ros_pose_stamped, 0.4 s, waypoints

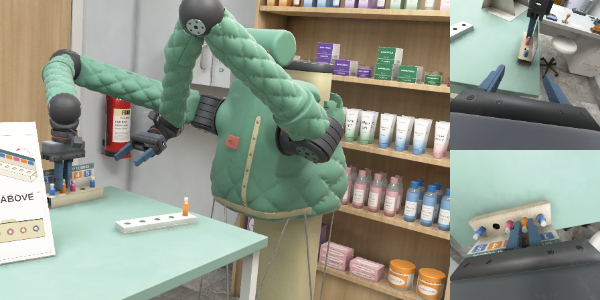R 733 -127 57, 0 0 -100, 99 14 0, 14. L 500 -156 100, 88 12 -46, 14 -99 -1, 80. Camera 1449 1197 467, -70 -69 -19, -71 70 8
right_pose: {position: {x: 0.7326, y: -0.1270, z: 0.0568}, orientation: {x: 0.657, y: 0.754, z: -0.002, w: 0.001}}
right_gripper: {position: 0.0137}
left_pose: {position: {x: 0.4997, y: -0.1565, z: 0.0996}, orientation: {x: -0.852, y: -0.057, z: -0.520, w: 0.038}}
left_gripper: {position: 0.0802}

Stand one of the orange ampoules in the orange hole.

right_pose: {position: {x: 0.7327, y: -0.1274, z: 0.0477}, orientation: {x: 0.659, y: 0.752, z: 0.001, w: -0.003}}
right_gripper: {position: 0.0237}
left_pose: {position: {x: 0.4997, y: -0.1563, z: 0.0997}, orientation: {x: -0.852, y: -0.058, z: -0.519, w: 0.038}}
